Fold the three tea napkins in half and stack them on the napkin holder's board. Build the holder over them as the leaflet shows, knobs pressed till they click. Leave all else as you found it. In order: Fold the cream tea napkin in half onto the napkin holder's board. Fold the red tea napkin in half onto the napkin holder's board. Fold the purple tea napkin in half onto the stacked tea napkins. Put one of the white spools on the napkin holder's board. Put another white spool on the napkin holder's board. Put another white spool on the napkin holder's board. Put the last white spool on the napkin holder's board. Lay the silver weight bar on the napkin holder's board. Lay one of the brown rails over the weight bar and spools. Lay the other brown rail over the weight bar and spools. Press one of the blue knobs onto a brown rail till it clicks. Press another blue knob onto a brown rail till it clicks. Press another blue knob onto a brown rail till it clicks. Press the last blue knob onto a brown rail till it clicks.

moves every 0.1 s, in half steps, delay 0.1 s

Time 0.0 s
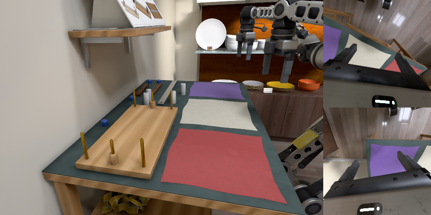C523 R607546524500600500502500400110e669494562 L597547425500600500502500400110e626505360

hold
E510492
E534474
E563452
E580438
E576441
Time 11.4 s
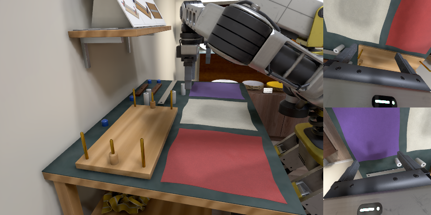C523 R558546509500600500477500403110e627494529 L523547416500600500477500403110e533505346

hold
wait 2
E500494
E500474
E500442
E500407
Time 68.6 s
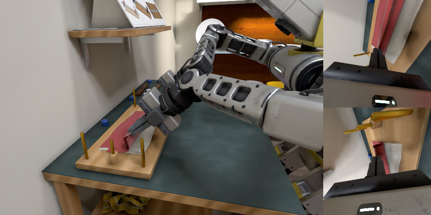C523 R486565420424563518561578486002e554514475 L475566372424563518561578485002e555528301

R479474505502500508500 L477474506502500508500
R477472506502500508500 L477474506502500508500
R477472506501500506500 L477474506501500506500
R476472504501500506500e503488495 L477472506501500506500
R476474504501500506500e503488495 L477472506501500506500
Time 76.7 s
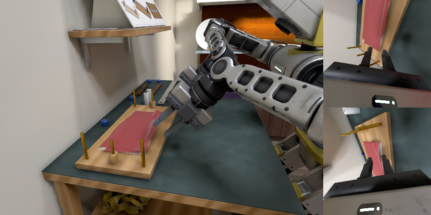C523 R511563416434573515571568483033e557508478 L500563368435573519572568483033e567531294

R562492526494500473500 L562490526503508470503
R556494536495502472500 L556494536501506471500
R552496545496500474505 L552496547499504471500e464462523
R548500556494500475500e520502567 L548498556500504473500
R546500565494500475500e525504572 L544500564500502475504
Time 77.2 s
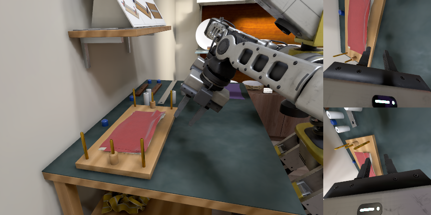C523 R526561427453588511585548480038e560508492 L515561379457587523586547480036e561524299

R541500568494500477500 L541502568500502475500
R539504571494500477505 L539502571500502475503
R540504573494502477500 L540502573500502475500
R540502573496502476500 L540502575500502475500
R540502573496500476500 L540502575500502475500
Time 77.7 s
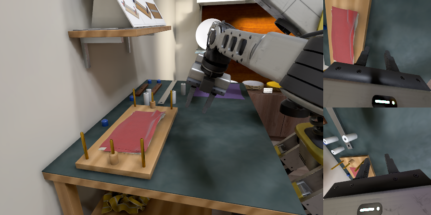C523 R537562446473596506593527477043e570512513 L526561398479595523594527478043e546514314

R540504573494500477503 L540504573501502477503e461470569
R538504575496500482500 L538504573500502482500
R534504576499500488500e559518558 L534504574499502488500
R533506577500500492500e564516553 L531506577500500492500
R530506575499500494500e567522550 L531506577501500494500
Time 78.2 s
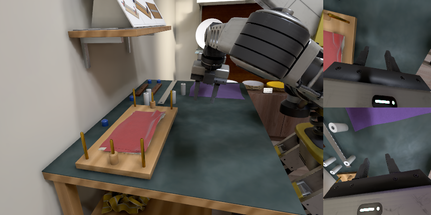C523 R547563466487599503596513477046e585518529 L536563418493597522597512477046e536507334

R530506575499500494500e571524547 L530506575499500496500
R531508577499500494500e573524540 L530506575499500496500
R531508577501500496500 L529506577501500496500
R531508577501500496500 L529508577501500496500
R528506576499500494500 L530508575499500496500
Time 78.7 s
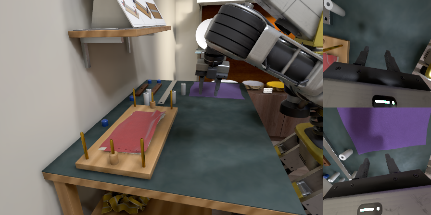C523 R556565487492600502597508477046e605525540 L544564439498598522597507477046e532504356

R528506576499502494500 L530506575499500496500
R529508577 L531506577501500496500
R531508577501500496500 L528508576501500494500
R530508575501500494500 L528508576e515502579
R528508574499500494500 L528508574499500496500
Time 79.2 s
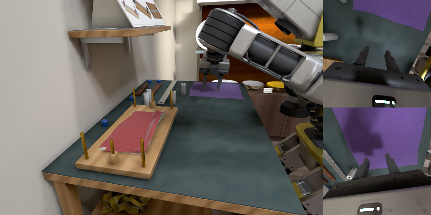C523 R564567507496600501597504477046e624532544 L552566459502598521597503477046e534505378

R529510571499500496500 L529510571499500496500
R528512565499500496500 L528514565499500496500
R526516558 L524518558
R525522552501500498500 L523522552501500498500
R525526543 L521526544
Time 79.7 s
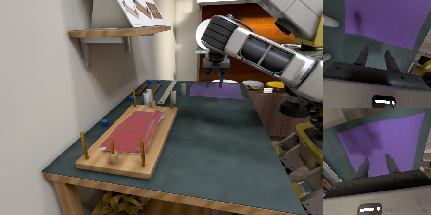C523 R571571524499600500597501477046e638536543 L559571476505598520597500477046e539509396

R521530538 L519528539
R520532534 L518530535
R520530530 L516530531
R512518518 L510520518
hold
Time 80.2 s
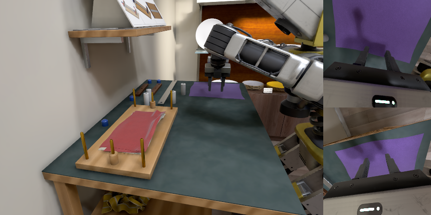C523 R576578532500600500597500477046e646538540 L564578485505598520597499477046e543513404

R500500500
hold
R500502500 L500500500
R500506500 L500506502
R500512502 L500512502
R501516504 L500516502
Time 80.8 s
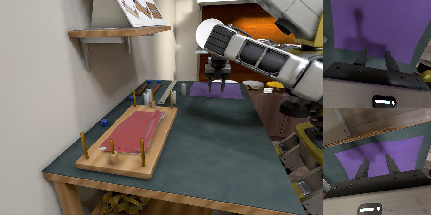C523 R576579533500600500597500477046e647538540 L564579485505598520597500477046e543514405

R501516504 L500516502500502500500
R501516504 L500514502
R501516504 L500514502
hold
hold
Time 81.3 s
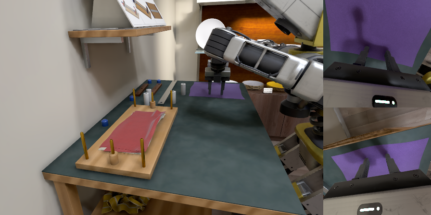C523 R577583534500600500597500477046e648538540 L564583485505598520597500476046e543516406

R500500500
hold
L500500500
R500502500 L500502500
R500506500 L500504500
R500506500
R500506500 L500502502
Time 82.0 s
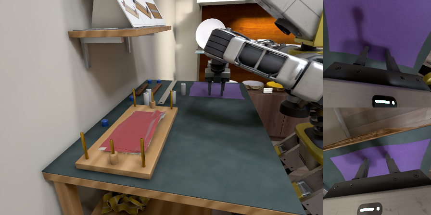C523 R577584534500600500597500477046e648538540 L564583485505598520597500477046e543516406

R500506500 L500504502
hold
L500504500
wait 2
R500506500498500500494 L500506502500500500494
hold
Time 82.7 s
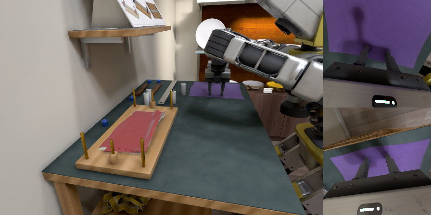C523 R577584534500600500597500477042e648538540 L564583485505598520597500477045e543516406

R500506500500500500500
hold
R498504500500500500495 L500504500500500500495
R498506500
R500506500500500500493 L500506500500500500493
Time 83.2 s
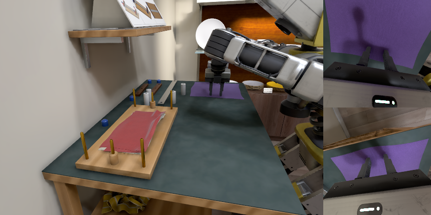C523 R577584533500600500597500477036e648538540 L564583486505598521597500477036e543516406

hold
R500506500500500500494 L500506500498500500495
hold
R498506500498500500493 L500506500500500500492
hold
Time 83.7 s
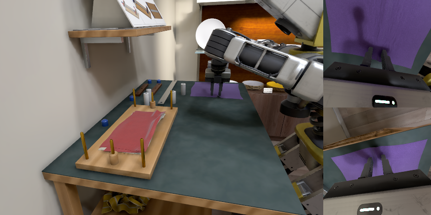C523 R577584533500600500597500477019e648538540 L564583486505598521597500477019e543516406

R498506500500500500494 L498506500500500500494
hold
R500506500500500500493 L498506500498500500493
R500506500500500500493 L500506500498500500493
R500506502500500500495
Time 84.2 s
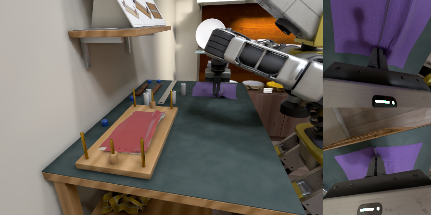C523 R577584533500600500597500477004e648538540 L564583486504598521597501477004e543516406

hold
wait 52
L500500500500500500500
hold
L499502502500500500495
hold
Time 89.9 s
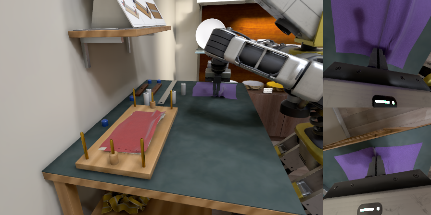C523 R577584533500600500597500477002e648538540 L564583486504598521597501477003e543516406

L500500500500500500511
hold
hold
hold
L500502500500500500493
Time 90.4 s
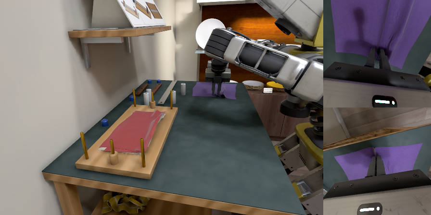C523 R577584533500600500597500477002e648538540 L564583486504598521597501477013e543516406

L500502500500500500493
L498502500498500500494
hold
hold
L500500502
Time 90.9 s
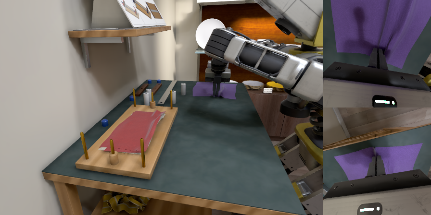C523 R577584533500600500597500477002e648538540 L564583486504598520597501477003e543516406

hold
hold
L500502500
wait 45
R500500502 L500496500500500498500
R500492502 L500490498
R500484500 L500484498500500498500
R500480500 L500482498500502498495
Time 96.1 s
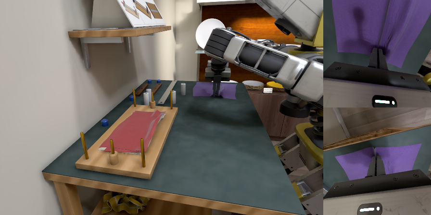C523 R577582534500600500597500477002e648538540 L564581486505598520597500477002e543515406

R500480500 L498482499
R499480502 L500482498
R500480502 L502482500
R500482502 L500482500
R500482500 L500482498
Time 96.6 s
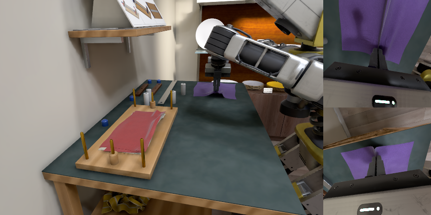C523 R577577534500600500597500477002e647538540 L564576485506598520597499476002e543513405

R500482500 L500484498
L500490498
R500496502
hold
hold
hold
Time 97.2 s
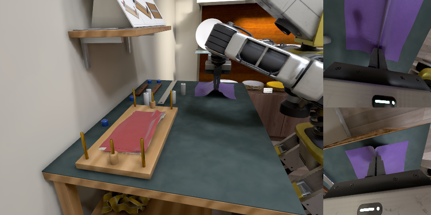C523 R577574534500600500597500477002e646538541 L564574485506598520597499476002e543512404

R498484500500500502500 L500484500499500502500
R496468501501500504500 L500468500499498504500
R496460501503500505500 L500460498499498506500
R498460500 L500462498501500506500
R498462499501500504500 L500462498501500504500
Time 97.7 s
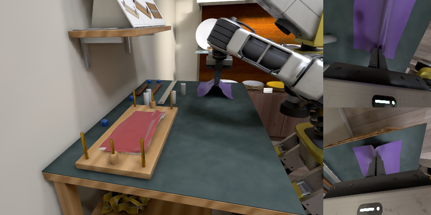C523 R576567534497600501597503477002e645537541 L564567485502598521597503477002e545508404

R495462497501500506500 L499464496501500504500
R493462496 L496462493499500506500
R491464490501500504500 L493464487499500506500
R490466486501498506500 L490466484501500506500
R489468480502498508500 L489468480501500506500
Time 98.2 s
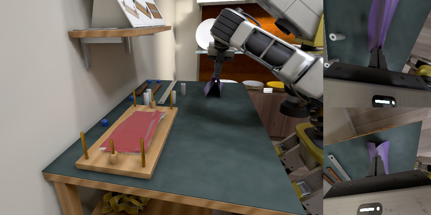C523 R574557531492600502597508477002e641536542 L562557483497598522597508477002e546502401

R486470477501500506500 L486470477501500506500
R485472473501500506500 L485472473501500506500
R483472471501500506500 L484472469499500506500
R484474469502500508500 L484472467500500508500
R484476467502500508500 L483476465502500508500
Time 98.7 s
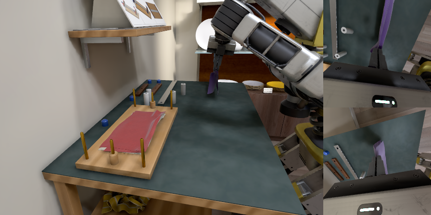C523 R570549524486599503596514478002e635533543 L558549475491597523596514477002e545497393

R483480463501500506500 L483480461501500506500
R482484457 L482484457
R481488453 L481488453
R482492449e461480499 L482492449
R481496447e460478497 L481496445
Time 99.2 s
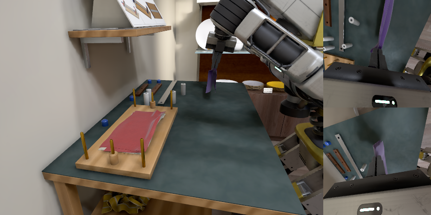C523 R565545512484599504596517478002e625529543 L554545464489596524596517477002e541495381

R481498445500500502500e458480496 L480498443
R480500443e455480494 L480498443
R482500441 L480498441
R480500441 L482498441
R480500441 L482500441e496500439
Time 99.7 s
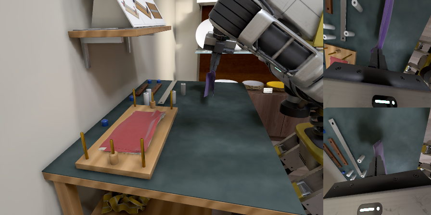C523 R560545497483598504596518478002e613524541 L548544448489596524596517477002e537496365

R480500441 L480500441
R480500441 L480500441
R480502441e451470477 L480500441
R480502441e457462473 L480498441
R480500441e456464469 L481498439
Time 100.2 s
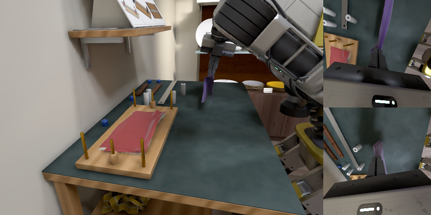C523 R554545481483598504596518478002e599516536 L543544432489596524596517477002e537498348

R480500441500500500500 L481500439
R480500441 L480500441
R480500441 L480498441
R480500441 L480498441
R480500441 L480500441
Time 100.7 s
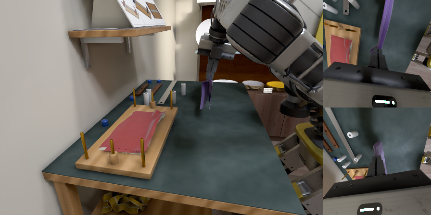C523 R549544465483598504596517478002e586510526 L538544416489596524596517477002e539504332

R481502445 L481500445
R488502466 L490500465
hold
hold
hold
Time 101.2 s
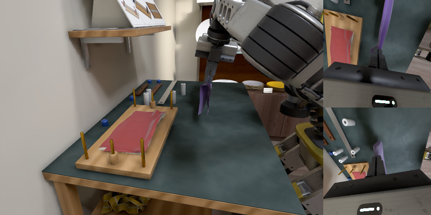C523 R547545457483598504596518478002e580508521 L535544409489597524596517477002e541507326

hold
hold
hold
hold
hold
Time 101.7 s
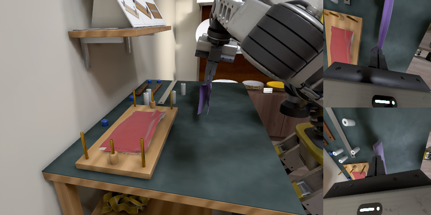C523 R547545457483598504596517478002e580508521 L535544409489597524596517477002e541507326

hold
L500500498
hold
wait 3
R488498476501500504500e487484480 L488496476501500506500e515504478
R476494452502500508500 L476494450502500510500e528512452
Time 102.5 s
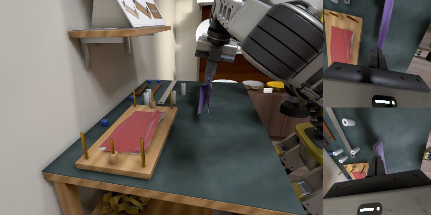C523 R546545457483598504596518478002e579507520 L535544409489596524596517477002e542507324

R473492439504500509500 L471494437502500510500
R472492441502500510500 L472494441500500510500
R472494443500500510500 L472494443500500510500
R472494443503500512500 L474494440502500510500
R472492443503502512500 L474494440502500510500
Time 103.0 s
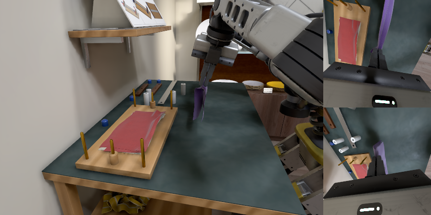C523 R539543441475597506594526478002e570502505 L527542393480594526594526478002e550514310

R472492443502502510500 L474494440500500510500
R472492443502500510500 L472494441500498510500
R472492443502500510500e487482444 L470494441502498510500
R471494445503500512500 L470494443503500512500
R470494450503500512500 L471494447501500512500
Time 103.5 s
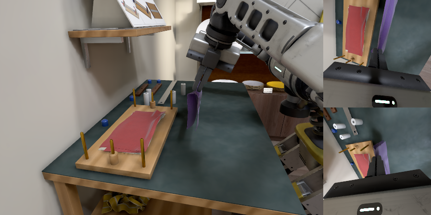C523 R532541426466594509591535478002e565498490 L520540377471591529591535479002e559522300

R467494454502500510500 L467494454500500510500
R464494461501500512500 L464494461500500510500
R457496473503500520500 L458496471504500518500
R453496482506500527500 L454496480506500527500
R449496492507500531500 L450496489505498532500
